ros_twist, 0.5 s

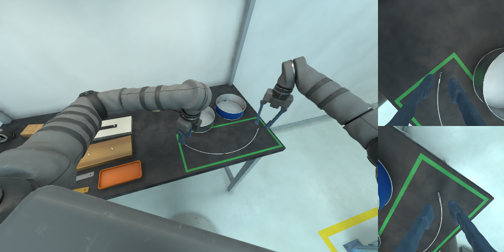R 596 -220 60, -16 5 -99, -30 -95 0, 30. L 429 120 60, 6 16 -99, 94 -33 0, 30. Camera 94 18 562, 62 15 -77, 24 -97 0

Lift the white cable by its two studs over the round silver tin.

right_twist: {linear: {x: -0.003, y: 0.004, z: -0.063}, angular: {x: 0.00, y: 0.00, z: -0.01}}
right_gripper: {position: 0.006}
left_twist: {linear: {x: 0.006, y: 0.026, z: -0.063}, angular: {x: 0.00, y: 0.00, z: -0.02}}
left_gripper: {position: 0.009}
